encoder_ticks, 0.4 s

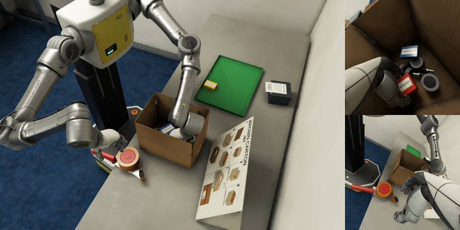R joints 16 72 7 121 106 -98 -41, 462 -424 1082, -2 -17 -98, 11 98 -17, 60, tips 12 13 134, 25 89 135, 6 89 136, -11 89 131. L joints 82 3 -86 55 108 -76 -97, 607 -132 869, 26 10 -96, 90 33 28, 49, tips 13 -16 134, 25 -82 136, 7 -82 136, -11 -81 131. Torso joints 782. Base. Camera 964 -682 1992, -36 48 -80, 81 59 -1
2231,2863,2127,3428,3252,928,1583,60,12,13,134,25,89,135,6,89,136,-11,89,131,2987,2081,1075,2676,3279,1178,945,49,13,-16,134,25,-82,136,7,-82,136,-11,-81,131,782,0,0,2048

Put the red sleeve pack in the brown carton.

2232,2864,2128,3429,3254,927,1584,60,13,13,134,25,89,135,6,90,136,-11,89,132,3029,2120,1087,2739,3307,1163,981,58,12,-12,134,25,-89,136,7,-88,136,-11,-87,131,781,0,0,2048
